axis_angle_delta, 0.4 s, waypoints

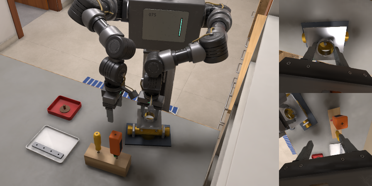R 617 -174 284, 0 0 -100, 97 -22 0, 80. L 494 -37 140, 1 0 -100, -21 -98 0, 52. Base. Camera 1359 -41 1094, -73 -4 -69, -9 100 3

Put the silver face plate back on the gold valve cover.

right position: 0.0 0.0 0.0
left position: 0.0 0.1 -3.2; rotation: 0.37 0.09 -0.92 0.4; gripper: 4.0
base: 0.0 0.0 0.0
